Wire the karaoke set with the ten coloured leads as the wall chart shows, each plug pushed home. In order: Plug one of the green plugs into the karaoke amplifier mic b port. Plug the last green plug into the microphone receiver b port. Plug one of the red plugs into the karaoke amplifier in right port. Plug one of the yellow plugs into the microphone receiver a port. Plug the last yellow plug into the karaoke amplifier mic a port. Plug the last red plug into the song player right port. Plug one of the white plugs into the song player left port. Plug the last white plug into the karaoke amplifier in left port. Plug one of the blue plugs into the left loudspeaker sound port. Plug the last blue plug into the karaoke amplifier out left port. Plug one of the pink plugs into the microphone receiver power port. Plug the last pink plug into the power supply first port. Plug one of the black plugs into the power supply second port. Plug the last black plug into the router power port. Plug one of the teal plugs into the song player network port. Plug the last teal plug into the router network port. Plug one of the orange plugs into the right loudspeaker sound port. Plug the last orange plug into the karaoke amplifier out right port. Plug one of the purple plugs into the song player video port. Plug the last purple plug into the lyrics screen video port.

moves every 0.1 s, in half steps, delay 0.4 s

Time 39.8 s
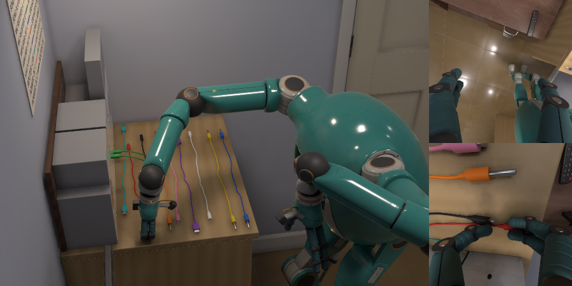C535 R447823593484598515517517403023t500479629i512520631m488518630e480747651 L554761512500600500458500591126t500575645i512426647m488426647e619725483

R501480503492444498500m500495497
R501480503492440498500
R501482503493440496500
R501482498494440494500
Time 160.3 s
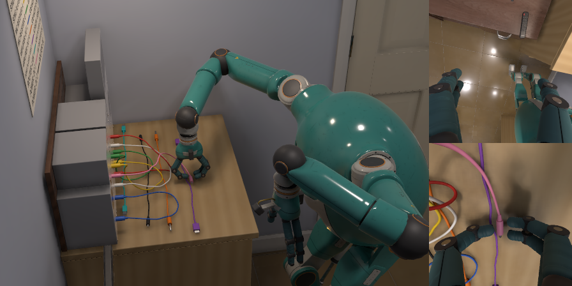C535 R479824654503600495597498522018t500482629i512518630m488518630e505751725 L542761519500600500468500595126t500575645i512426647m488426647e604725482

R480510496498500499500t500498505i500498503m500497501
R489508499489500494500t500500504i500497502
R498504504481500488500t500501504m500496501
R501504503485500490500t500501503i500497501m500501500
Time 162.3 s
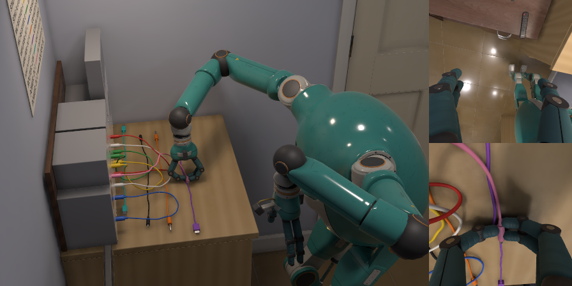C535 R476824653509599486597495522003t500490627i512509629m488511629e506752726 L542761519500600500468500595126t500575645i512426647m488426647e604725482

R463422437499554497500t500516489i500487492m500485492e461486450
R458432435498556499500
R454442433500556500500
R452448436501556498500
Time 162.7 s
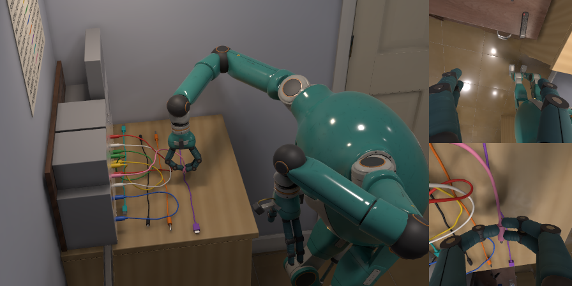C535 R474810649506599485600494502003t500490628i512510630m488511630e504748724 L542761519500600500468500595126t500575645i512426647m488426647e604725482

R450452435499556497500
R449454434498556499500
R447452433500556500500
R447452433501556498500
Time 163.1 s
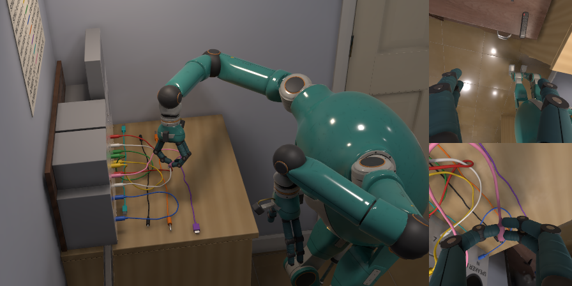C535 R465794635499599484592494462003t500490629i512510630m488511630e495746712 L542761519500600500468500595126t500575645i512426647m488426647e604725482

R444452430500556500500
R443454432500552500500t500517488i500486491m500483491e486466402
R445456437500546500500t500519485i500484489m500481489e494464404
R451462447499538502500t500520485i500483489
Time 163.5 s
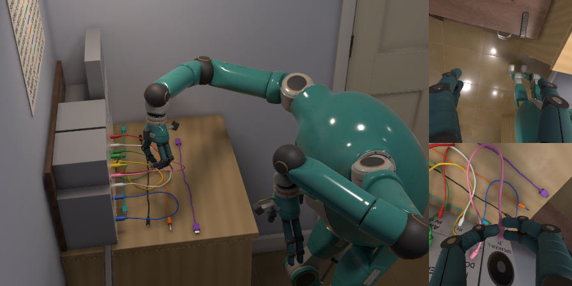C535 R453784621494599485569493428003t500490629i512510630m488511630e488744695 L542761519500600500468500595126t500575645i512426647m488426647e604725482

R462474460499526502500t500522482i500481487m500479487
R471482473499518502500
R484492487
Rt500520485i500483489m500481489
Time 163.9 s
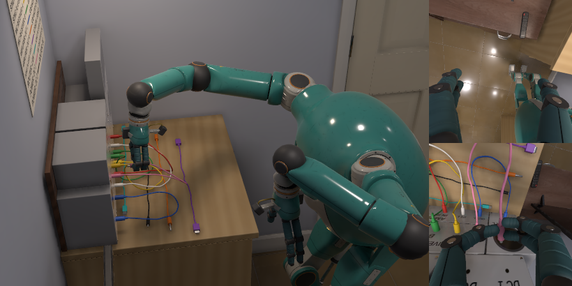C535 R441773606490599489535493407003t500490629i512510630m488511630e485737674 L542761519500600500468500595126t500575645i512426647m488426647e603725482

Rt500517488i500486491m500483491
Rm500484491
hold
hold
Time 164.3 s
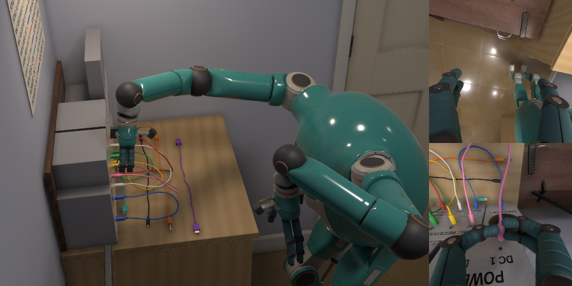C535 R435769600488599490521493403003t500490629i512510630m488511630e486734662 L542761519500600500468500595126t500575645i512426647m488426647e603725482

hold
R497500501501500498500
R493500501501502494500
R489498499503502490500
R491498500503502490500
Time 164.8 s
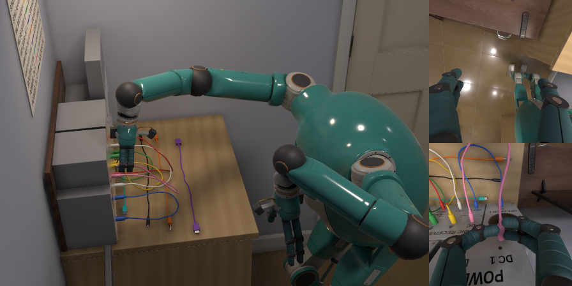C535 R435769600487599490522493403003t500490629i512510630m488511631e486734662 L542761519500600500468500595126t500575645i512426647m488426647e604725482

R491500500502502492500
R491500500501500494500
R492500498502500496500
R491500500
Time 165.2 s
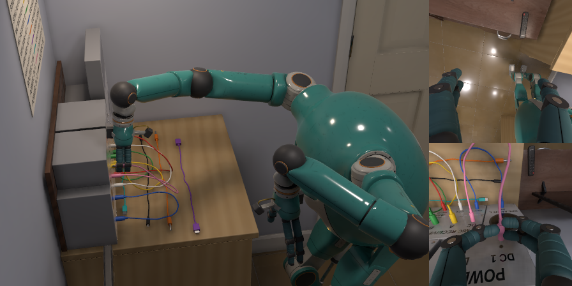C535 R433768600492599491520493402003t500490629i512510630m488511631e486733658 L542761519500600500468500595126t500575645i512426647m488426647e604725482

R489500499
R489500499
R489500499501500503500t500518487m500483490
R487502500t500520485i500484490m500481489
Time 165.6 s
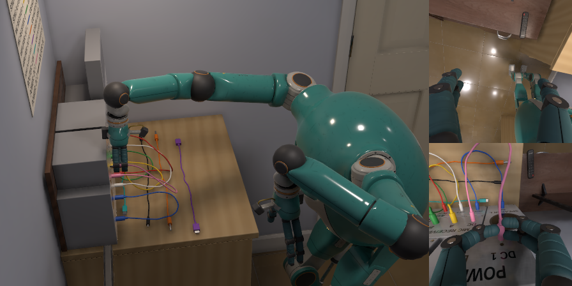C535 R432768599496600492520493402003t500490629i512510630m488511631e488732651 L542761519500600500468500595126t500575645i512426647m488426647e604725482

R482502500t500522482i500482488m500479487
R482502500t500523481i500481487m500478486
R479502500
R480504499499500502500
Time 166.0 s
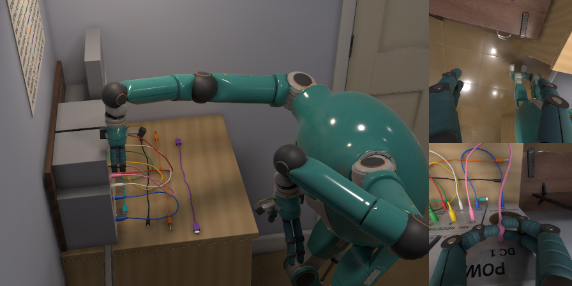C535 R430768599496600492520493402003t500490629i512509630m488511630e489731648 L542761519500600500468500595126t500575645i512426647m488426647e604725482

R481504501500502504500e516494465
R481504501500502504500e510496481
Re505498491
R491506500500500500500e492504516
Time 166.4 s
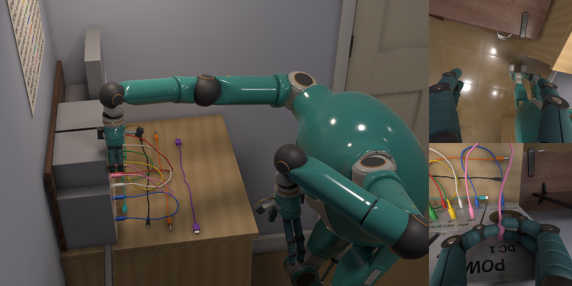C535 R429768599496600492520493402003t500490629i512509630m488511631e492730641 L543761519500600500468500595126t500575645i512426647m488426647e604725482

hold
hold
hold
hold
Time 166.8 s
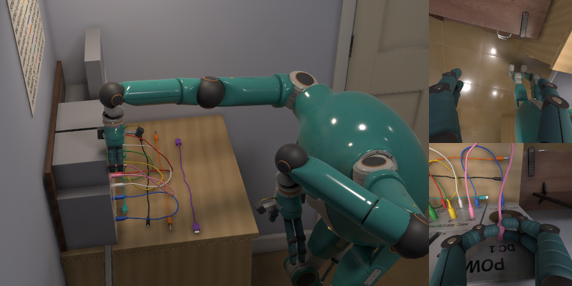C535 R429768598496600492520493402003t500490630i512509630m488510631e494729636 L543761519500600500468500595126t500575645i512426647m488426647e604725482

R489506499499502502500
R488504501498502504500
hold
hold
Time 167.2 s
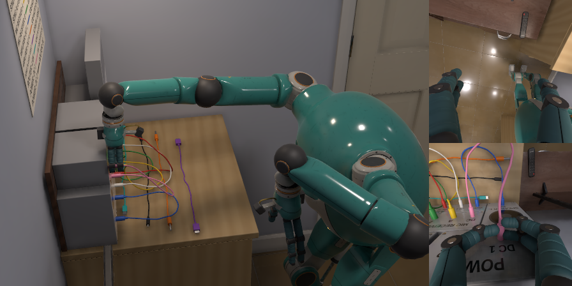C535 R429768599496600493520493402003t500490630i512509630m488510631e492730639 L543761519500600500468500595126t500575645i512426647m488426647e603725482

hold
Rt500522481m500479486
R493504501t500515488i500489492m500486491
R497504501t500501497i500500498m500498497
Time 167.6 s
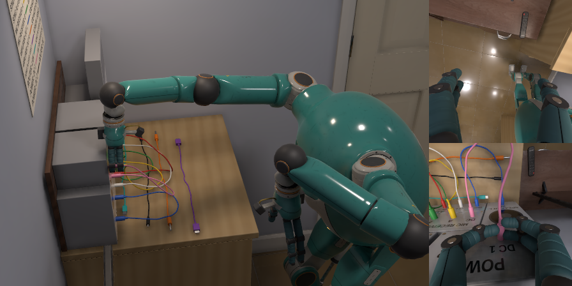C535 R429768599496600492520493402003t500490630i512509630m488510631e491730643 L543761519500600500468500595126t500575645i512426647m488426647e604725482

R499504502t500493500i500507500m500505499
R499498502t500493500i500508501m500506500
R504480505t500493501i500508502m500506501
R514466507500502500500t500497501i500503501m500503501
R525472520498508499500m500501500
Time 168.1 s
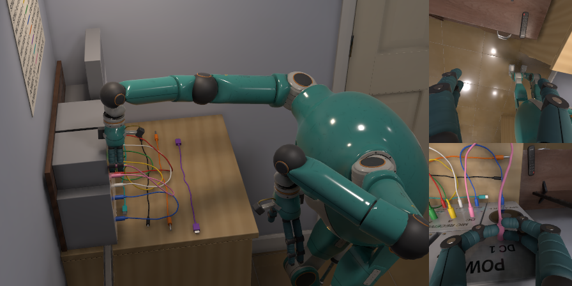C535 R429768599495600492520493402005t500489629i512510629m488511630e490731645 L542761519500600500468500595126t500575645i512426647m488426647e604725482

R535486532498512499500t500501500i500499500m500499500
R538494540500516500500t500500499i500500499m500500499
R543496555500522500500t500497500i500503500m500503500
R553502575499528502500e497510621
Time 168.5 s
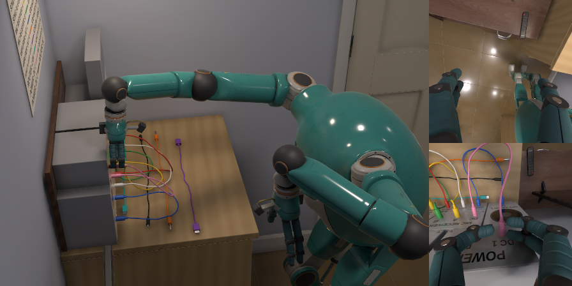C535 R431763600494600492518493402018t500482630i512517631m488517631e489729648 L542761519500600500468500595126t500575645i512426647m488426647e604725482

R554508594499536502500
R546514610500542500500
R532522619500546500500
R520530621500548500500
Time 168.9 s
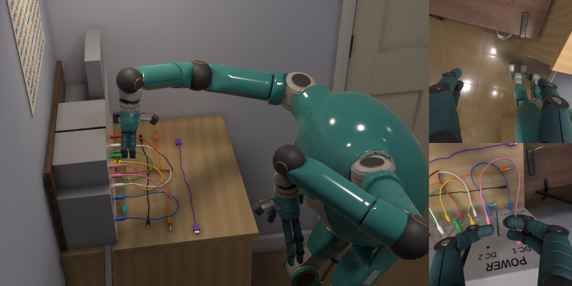C535 R440762611492599493504493400020t500481629i512518630m488518630e486732668 L542761519500600500468500595126t500575645i512426647m488426647e604725482

R506536621502550501500
R495542622502552501500e543506586
R486548617502552501500e546502576
R479552613504552502500
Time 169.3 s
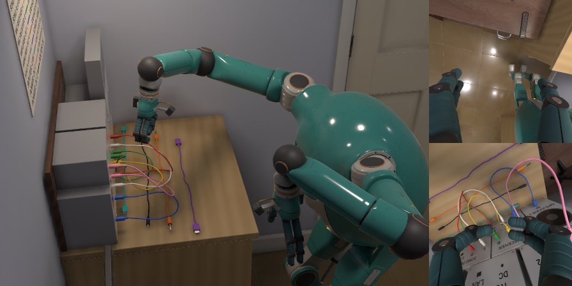C535 R448766635488599496472493404023t500479630i512519631m488520631e489734695 L542761519500600500468500595126t500575645i512426647m488426647e604725482

R472556612504552502500
R467560609504550502500
R466564607504548502500
R464568603504546502500
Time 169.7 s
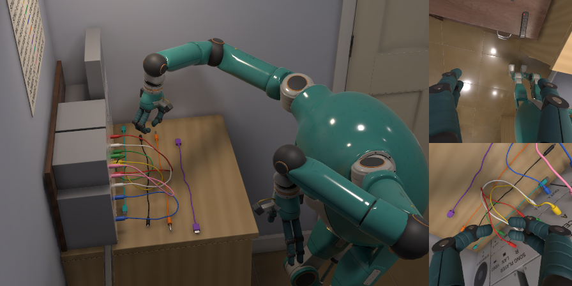C535 R447776661486599502438493422023t500479630i512519631m488520631e498736715 L542761519500600500468500595126t500575645i512426647m488426647e604725482

R463572600504544502500
R465576597504542502500
R470578591504534502500e498520504
R474572579504522502500e497520501
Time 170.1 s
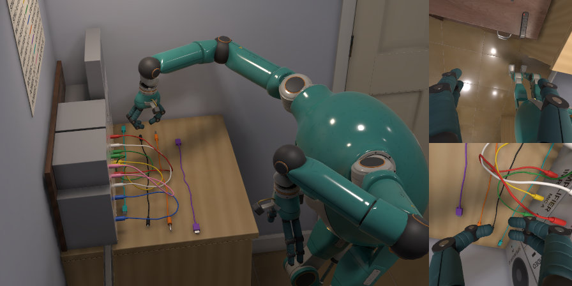C535 R439789685488599509413494450023t500479630i512520631m488520631e505739724 L542761519500600500468500595126t500575645i512426647m488426647e604725482

R482560563502512501500e497520501
R490548545e500512500
R495532527e502508501
R496514512502500501500
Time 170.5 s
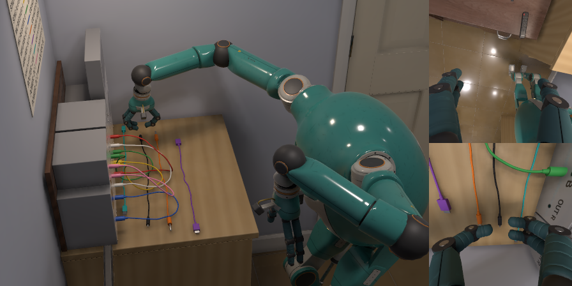C535 R432806705491598515403494476023t500479630i512520631m488520631e506743726 L542761519500600500468500595126t500575645i512426647m488426647e603725482

hold
R500498500
hold
hold
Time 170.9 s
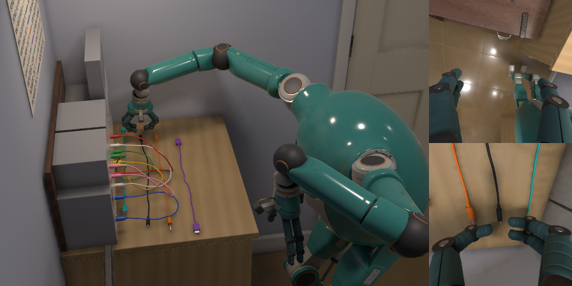C535 R430815713491598515402494480023t500479630i512520631m488520631e506746726 L542761519500600500468500595126t500575645i512426647m488426647e604724482

hold
R501514498
R501530498500498500500
R501542498
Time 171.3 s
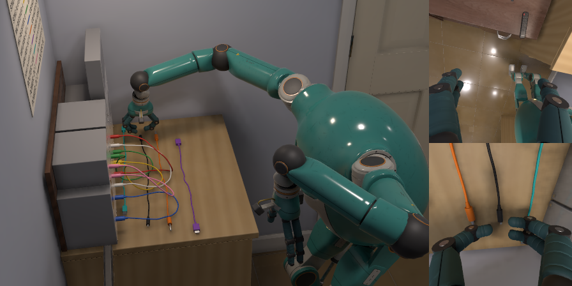C535 R430815713491598516402494480023t500479630i512520631m488520631e506747726 L542761519500600500468500595126t500575645i512426647m488426647e604724482

R500544500t500506500i500496500m500496500
R501538498t500507500i500495500m500495500
R501524498i500495500m500495500
R502514501t500503500i500495500m500495500
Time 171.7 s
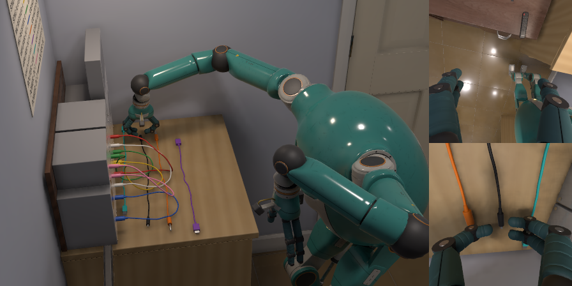C535 R430819713491598516402494479023t500479630i512520631m488520631e505748726 L542761519500600500468500595126t500575645i512426647m488426647e604724482

R502514501t500502500m500495500
Ri500496501m500495500
R500514500t500497501i500496501m500499500
R502514501t500498501i500501501
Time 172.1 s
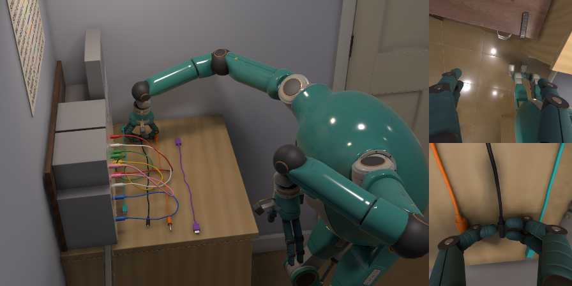C535 R430825713490598516402494479012t500486629i512515630m488515631e505751725 L542761519500600500468500595126t500575645i512426647m488426647e604724482

Rt500507496i500495498m500493496
Rt500516490i500489494m500486491
Rt500521486i500483491m500481488
Ri500484492
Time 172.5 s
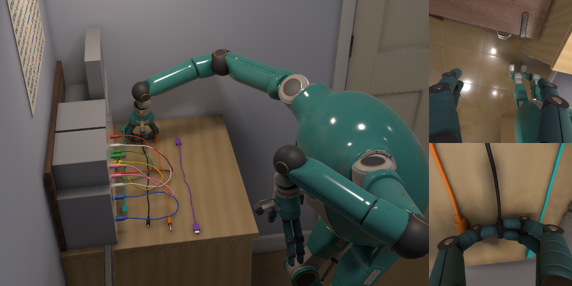C535 R430825713490598515402493479009t500486628i512512629m488512631e505751725 L542761519500600500468500595126t500575645i512426647m488426647e604724482

Rt500520486i500484492m500481489
hold
hold
R500492500
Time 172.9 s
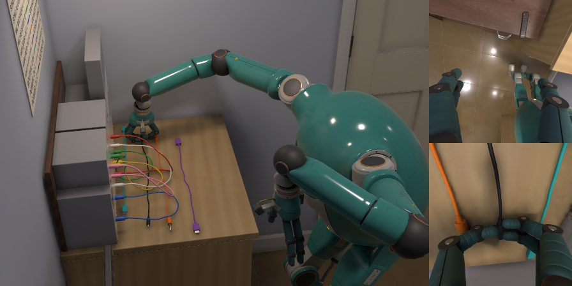C535 R430825713490598515402494479005t500488627i512510628m488510629e505751725 L542761519500600500468500595126t500575645i512426647m488426647e604724482

R504470502
R519442508t500519486i500485491m500483489
R543428513500498500500t500516488i500487493m500485491
R569426523500496500500t500514490i500489494m500487492
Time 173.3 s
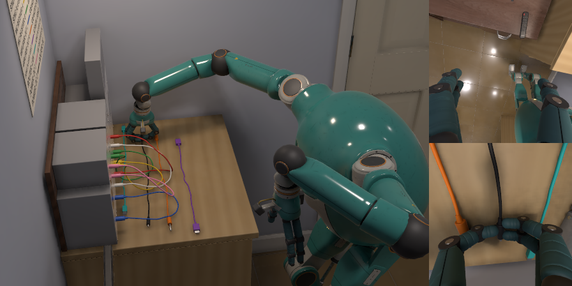C535 R430825713491598516402494479004t500489628i512510628m488510630e505751725 L542761519500600500468500595126t500575645i512426647m488426647e604724482

R592432531501496498500t500515489i500488493m500486492
R602440534499496497500t500517487i500486492m500484491
R606444536499496497500t500519485i500484490m500483489 L500500500
R608446535499496497500t500520484m500482489e602424525
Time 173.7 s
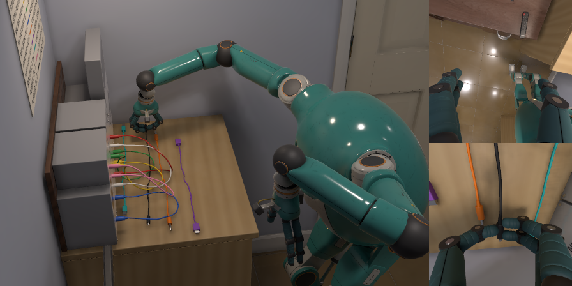C535 R436813715490598516403494478004t500489628i512510629m488509630e509745730 L542761519500600500468500595126t500575645i512426647m488426647e604724482

R610446536500496496500
R608446535500496496500
R607442534499496497500
R605440533499496497500
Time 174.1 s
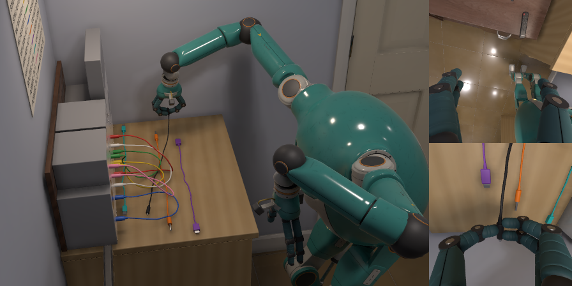C535 R459800723491598516403495475004t500489628i512510629m488509630e529728740 L542761519500600500468500595126t500575645i512426647m488426647e604724482

R597434531501496498500e610466488
R572440522501496498500
R547450514499498497500e555500495
R535454512500498496500m500483489e540534514
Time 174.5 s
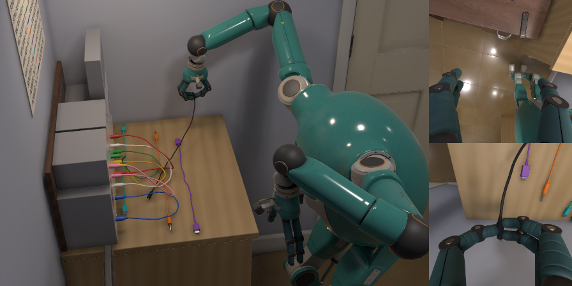C535 R482789730492598516404496472004t500489628i512510629m488509630e553713741 L542761519500600500468500595126t500575645i512426647m488426647e604725482

R533452511t500516488i500487493m500486492e531570535
R527428510i500487492e515558528
R517398507501498498500t500518486i500485491m500484490e497518510
R502388501t500520483i500483489m500482488e478492499
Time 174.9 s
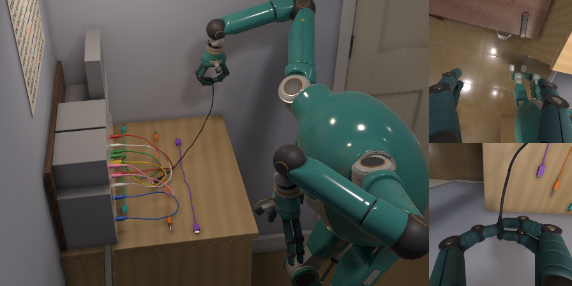C535 R497776734492598516405497470004t500489628i512510629m488509630e573708739 L542761519500600500468500595126t500575645i512426647m488426647e604725482

R490396497499498497500e462486498
R489418499499498497500m500482489e462488498
R495440502501498498500
R498468499
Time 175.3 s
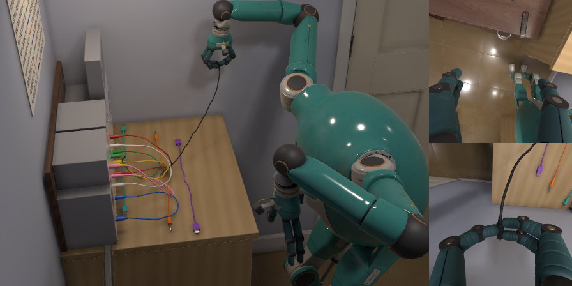C535 R502758736492598516405498468004t500489628i512510629m488509630e577718744 L542761519500600500468500595126t500575645i512426647m488426647e604725482

R498490499
R480502494t500518486i500485491m500484491
R456506486t500515489i500488493m500487493
R430508474500496500500i500489493m500488493e435488495
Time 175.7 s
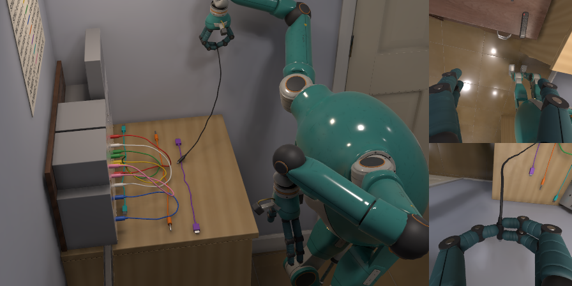C535 R500742736493598516406499467004t500489628i512510629m488509630e570716744 L542761519500600500468500595126t500575645i512426647m488426647e603725482

R410510468500490500500e424480485
R398514462500482500500e409492484
R392518456500472500500t500517487i500487492m500486492e390524489
R394522448500466500500t500519485i500485490m500484490e379556490
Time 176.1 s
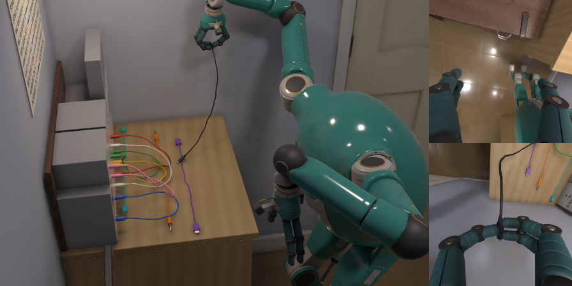C535 R494742734494598516406499466004t500488628i512510629m488509630e565715744 L542761519500600500468500595126t500575645i512426647m488426647e604725482

R401526439498462499500t500521483i500483489m500483489e373576483
R422524434498466499500e398564475
R447518433499470502500t500520483
R463514433501472503500t500520484i500484489
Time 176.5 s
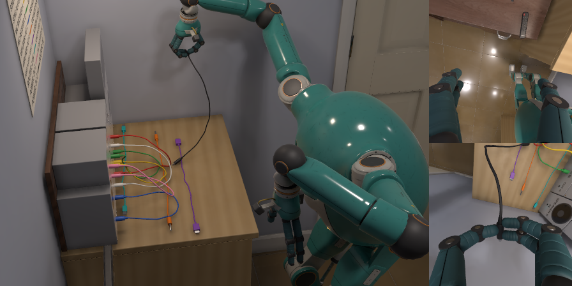C535 R472745725492599515413500451004t500488628i512510629m488509630e544715741 L542761519500600500468500595126t500575645i512426647m488426647e604725482

R466520423502470501500t500517487i500486491m500486492
R465526404500462500500t500514490i500488493m500488494e446520465
R463528390500456500500t500514489e447512459
R469526384500454500500e451508456
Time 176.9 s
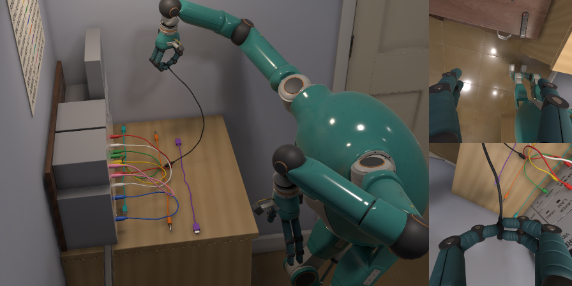C535 R457749711488599511427499431004t500489628i512510629m488509630e522728736 L542761519500600500468500595126t500575645i512426647m488426647e603725482

R473526384497454501500e453502452
R474526382498456499500e450506444
R472526381500456500500t500516488i500487492m500487493e450500435
R472524381500456500500t500515489i500488492m500488493e455500431
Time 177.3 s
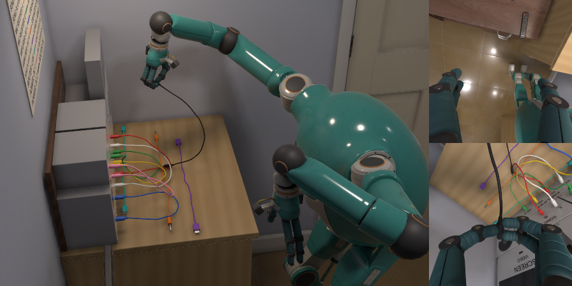C535 R449755690486599508450500413004t500489628i512510629m488509630e511732728 L542761519500600500468500595126t500575645i512426647m488426647e603725482

R473522384500458500500t500516488m500487493e453506426
R473524384498460499500t500515488e454514419
R471524383497464501500t500514489m500488494e461510416
R470524385499466502500e464510409
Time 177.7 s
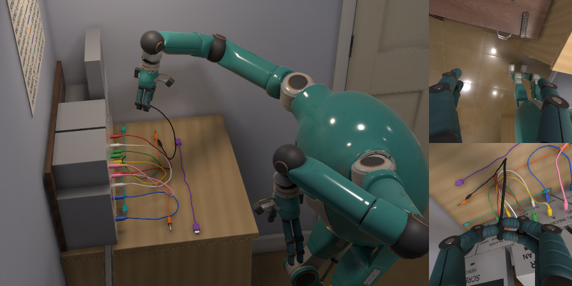C535 R443760665484599503482500402004t500489628i512510629m488509630e500733716 L542761519500600500468500595126t500575645i512426647m488426647e604725482

R472522395499474502500t500516488i500487491m500487493
R474522407500486500500t500518486i500485490m500485492
R481510433499494502500t500515489i500488492m500488494
R492506468
